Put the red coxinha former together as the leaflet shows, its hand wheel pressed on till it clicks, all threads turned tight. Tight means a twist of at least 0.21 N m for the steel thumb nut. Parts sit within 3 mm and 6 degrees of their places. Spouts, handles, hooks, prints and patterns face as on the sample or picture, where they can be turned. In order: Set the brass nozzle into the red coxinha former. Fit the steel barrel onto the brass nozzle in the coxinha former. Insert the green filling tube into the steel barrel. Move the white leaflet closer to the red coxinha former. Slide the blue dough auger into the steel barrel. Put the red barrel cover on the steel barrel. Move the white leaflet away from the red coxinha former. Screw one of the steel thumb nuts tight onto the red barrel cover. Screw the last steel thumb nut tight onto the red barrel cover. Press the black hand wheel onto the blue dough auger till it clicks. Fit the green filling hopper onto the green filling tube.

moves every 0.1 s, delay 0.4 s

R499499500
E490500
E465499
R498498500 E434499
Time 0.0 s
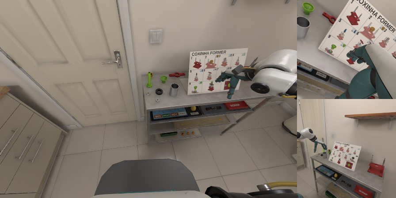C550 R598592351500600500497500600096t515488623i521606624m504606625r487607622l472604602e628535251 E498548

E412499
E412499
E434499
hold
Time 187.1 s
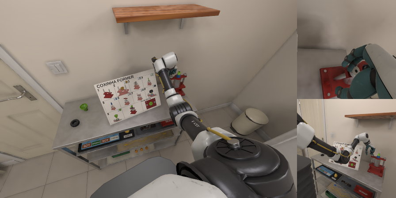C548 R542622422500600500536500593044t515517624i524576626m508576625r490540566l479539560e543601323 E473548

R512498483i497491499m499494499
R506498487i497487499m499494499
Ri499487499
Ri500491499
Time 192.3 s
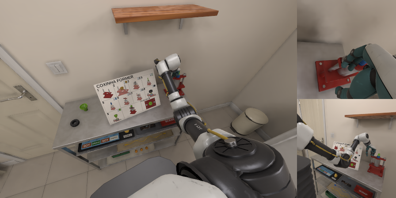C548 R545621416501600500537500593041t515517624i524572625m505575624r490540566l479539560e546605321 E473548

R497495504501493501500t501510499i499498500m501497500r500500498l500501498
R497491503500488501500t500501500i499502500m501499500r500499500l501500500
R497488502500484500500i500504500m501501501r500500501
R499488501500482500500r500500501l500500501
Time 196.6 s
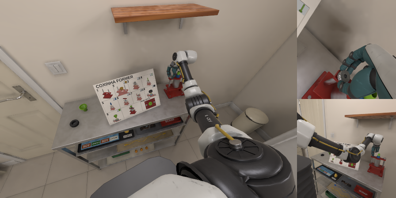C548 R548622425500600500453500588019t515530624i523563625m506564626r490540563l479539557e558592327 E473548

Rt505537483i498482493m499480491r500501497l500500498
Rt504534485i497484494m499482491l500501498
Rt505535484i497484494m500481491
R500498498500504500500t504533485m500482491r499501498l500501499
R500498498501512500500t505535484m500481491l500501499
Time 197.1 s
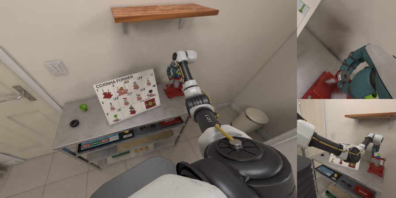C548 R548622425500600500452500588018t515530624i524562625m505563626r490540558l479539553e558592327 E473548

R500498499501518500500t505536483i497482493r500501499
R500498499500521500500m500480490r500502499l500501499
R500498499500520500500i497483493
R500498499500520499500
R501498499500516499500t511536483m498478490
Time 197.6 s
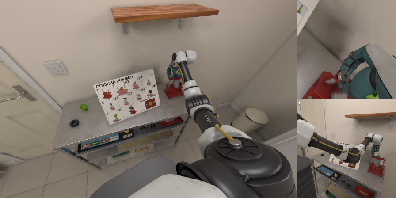C548 R548622425500600500461500592018t513530624i524562625m505564626r490541556l478541552e558595326 E473548

R501498499500512499500t514537483i497485494
R501498499500508500500
R501498498500506500500
R502498498500505500500t516537482m498478489
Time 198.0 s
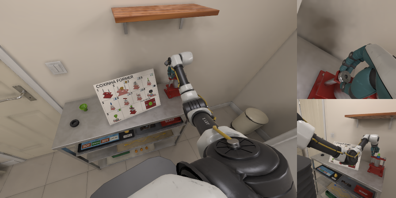C548 R547622425500600500486500599018t508530623i524560624m508565626r490543556l478542551e555597325 E473548

R501498499500506499500
R501498499500506499500
R500498498500499500500t517537482i496485494
R500498498
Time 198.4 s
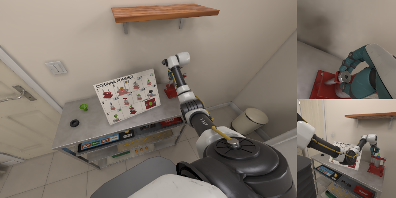C548 R547622425500600500496500600018t508530623i525560624m507565626r490543556l478542551e553598324 E473548

Rt509536483m499477489
Rt495528486m499479490
Rt492513494i498485494m499480491
R500496496500500500500
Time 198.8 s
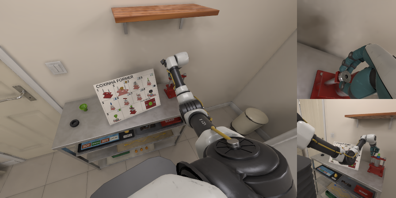C548 R547623425500600501498499600016t519532623i524560624m506565626r490543556l478542551e553598324 E473548

Rt492513493m498481491
R500497495t492516492i496484494m495480491
Ri496483493
Rm499480490
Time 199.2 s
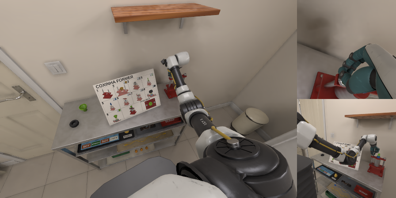C548 R547623425499600501497499600000t528552616i524557624m509560625r490543556l478542551e553598323 E473548

Rt494516490i498481492
Rm503479489
hold
Rt495514490i498483493
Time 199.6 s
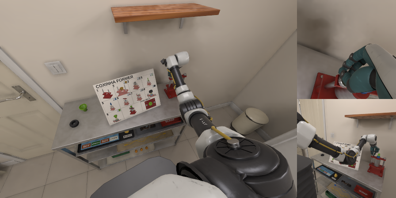C548 R547622426499600501497499600000t526553617i522558625m500558625r490543556l478542551e553598324 E473548

R503499493t494501497i500493497m500490494r500499502l501499502
R504499492499499499500t490479504i503509501m501506498r500498506l501498505
Rt489466506i503518502m501514499l501497506
R504499493t488463508i502517502m500515500r500499507l500499506
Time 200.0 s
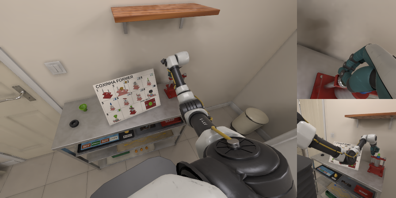C548 R547622426499600501497499600000t527553617i521557625m505558626r490543556l478542551e553598324 E473548

Rt486460508i501510501r500499505
R503505496498499500500t488464505m500504500r500499503l500500502
R500505499t495484502i501500499m500499500r500500502l500500501
R498499500500498500500t502504500m500499500
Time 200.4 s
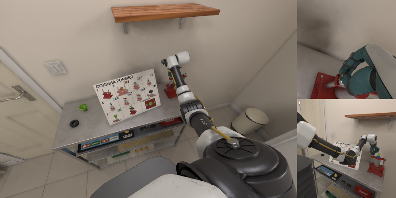C548 R547621426499600502497498600007t524546616i522569626m506567624r490541561l479539556e554598324 E473548

R497498499501496500500t504511500
R498497498501492500500t503510500
R500497497500487500500t501506501i500499500
R501497498500484500500
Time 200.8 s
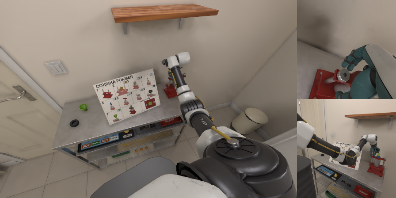C548 R548623425500600500496500600051t511508624i523574626m506574625r490540566l478539559e553598325 E473548

R500497499500482500500
R500498499500482500500
R499498498500483500500
R499498498500486500500
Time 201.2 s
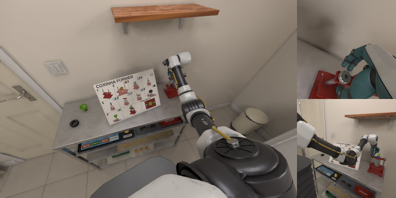C548 R547623425500600500484500599039t515519624i524574626m506574625r490540566l478539559e556597325 E473548

R499497498500489500500
R499498498500492500500
hold
hold
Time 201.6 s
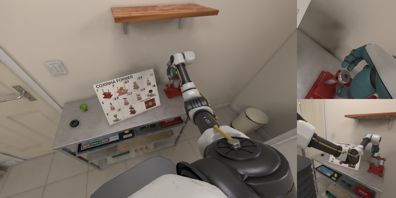C548 R547623425500600500461500592038t515521625i524573626m506574625r490540566l478539559e558594326 E473548

hold
hold
hold
hold
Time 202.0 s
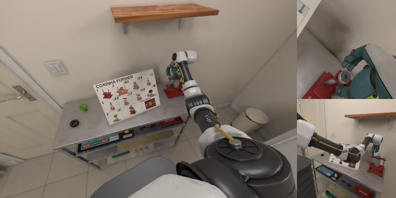C548 R547623425500600500453500588038t515521625i524573626m506574625r490540566l478539559e558593327 E473548

R499498499
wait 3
R500497498500499499500t500505500i500494500m500495500
hold
R500497498t500505500i500494500m500495500
Rt500505500i500494500m500495500
Rt500505500i500494500m500495500
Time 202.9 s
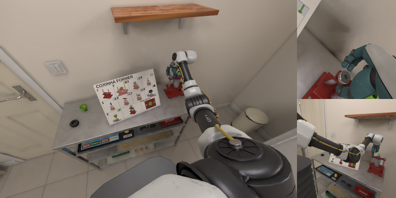C548 R547623425500600500453500588036t515521625i524572626m506573625r490540566l478539559e558592327 E473548

Rt500502500i500494500m500495500
Ri500498499m500499500
Rt501516495i499492497m500494497r500500499l501500499
Rt503531488i498486494m499487494r500500497l501500497
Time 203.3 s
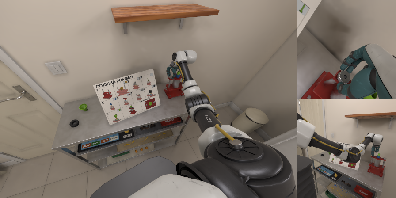C548 R547622425501600500452500588024t515527625i524564626m506566625r490540566l478539559e558592327 E473548

Rt505540482i497481493m499483492
Rt504538482m499483492r500500497
Ri496480492r500500497l501500498
Rm500483492l501501498
Rt504537483r500500497l500501498
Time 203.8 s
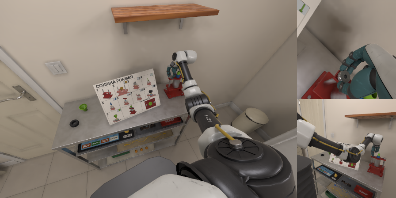C548 R548622425501600500452501588019t515530624i525562625m506564625r490540564l479539557e558592327 E473548

Rr500500497l500500498
hold
Rr500501497l500501498
hold
hold
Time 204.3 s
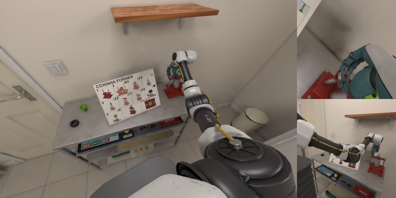C548 R548622425501600500452500588019t515530624i524562625m507564625r490540560l479540554e558592327 E473548

R499497498500504500500
R499497498500511500500r499501499l500501499
R499497498500518500500
R499497499500520500500
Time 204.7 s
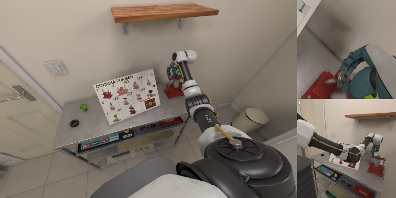C548 R547622425501600500453501588019t515530624i524562625m507564625r490541557l479541552e558592327 E473548

R500497499500520500500
R500497499501519500500t509537483m498481492r500501499
R500497499501519500500
R501497499500518499500t513537483i496483493m498480491
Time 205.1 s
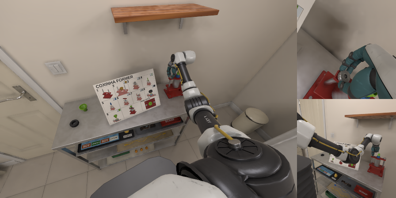C548 R547622425500600499467501595018t512530624i525561625m507565625r490542556l478542551e556595326 E473548

R501497499500516499500
R502497499500516499500t517537483
R502497499500514499500
R502497499500510499500
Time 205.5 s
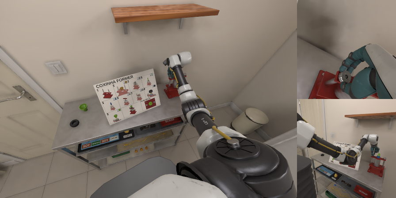C548 R547622425500600500492500600017t507531623i525560625m506565625r490543556l478542551e553598325 E473548

R502497499500507500500t520537482m500479490
R502497499500506500500
R500498498500499500500
Rt522538482i496483493
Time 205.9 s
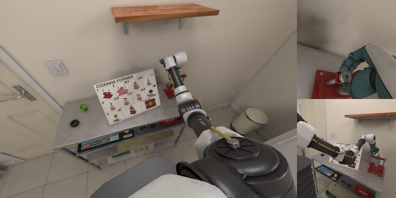C548 R547623425500600500510500599017t506531623i524559625m505566625r490543556l478542551e550599325 E473548

hold
hold
Rt522538480i496482492
R500498498500499500500t515525492i497489496m498487495
